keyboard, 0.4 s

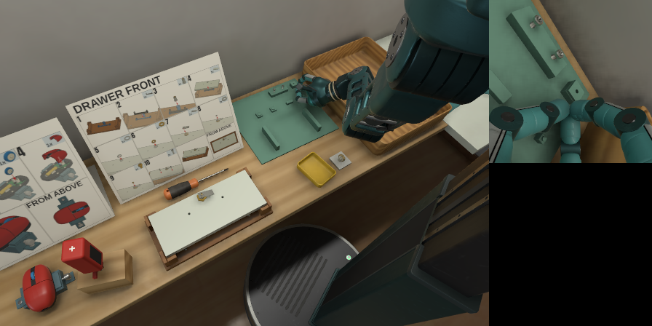R 218 797 813, -40 54 74, 64 -41 65, 2, tips 0 -10 152, 7 4 151, -8 5 151. Base. Camera 831, 2 85 53, 100 -3 0

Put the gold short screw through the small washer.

> d1 r1 s2 x2
